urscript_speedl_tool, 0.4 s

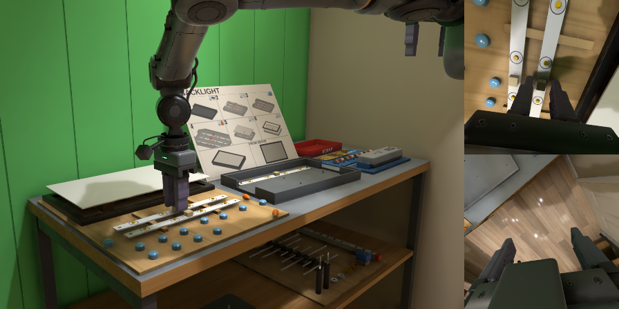R 490 -28 1040, 0 100 0, 95 0 31, 94. L -124 305 850, 0 100 0, -69 0 72, 30. Base. Camera 342, 0 22 97, 100 0 0

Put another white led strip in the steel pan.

speedl(in_tool([0.000, 0.000, 0.000, 0.00, 0.00, 0.00]), a=5) # right
rq_move(0) # right
speedl(in_tool([-0.001, -0.001, 0.004, 0.00, 0.00, 0.00]), a=5) # left
rq_move(255) # left
set_base([0.000, 0.000, 0.000])
